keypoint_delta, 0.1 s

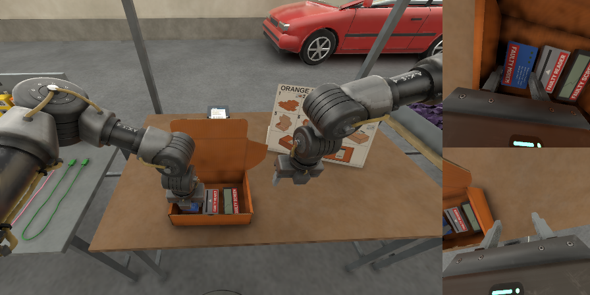R 204 467 324, 0 99 17, 100 0 2, 63. L -107 581 312, 0 98 17, 100 0 2, 53. Base. Camera 616, 0 70 71, 100 0 0

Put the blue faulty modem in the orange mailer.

R499500500 L499513500510500501490500500 B500500500
